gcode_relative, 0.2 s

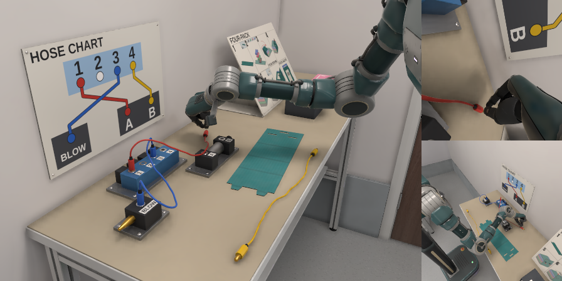R 556 -393 43, -4 -57 -82, 100 -6 -1, 0, tips 17 41 125, 17 54 126, 6 43 73, -10 40 65, -21 39 59. Base. Camera 231 612 488, 26 -87 -43, -96 -29 0

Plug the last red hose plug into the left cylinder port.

G91 G1 X-0.9 Y1.0 Z-0.4 A0.1 B0.1 C1.7 S8.4
M100 (thumb) 0.2 -11.2 0.3
M100 (index) -1.6 13.0 0.7
M100 (middle) -0.2 0.1 1.4
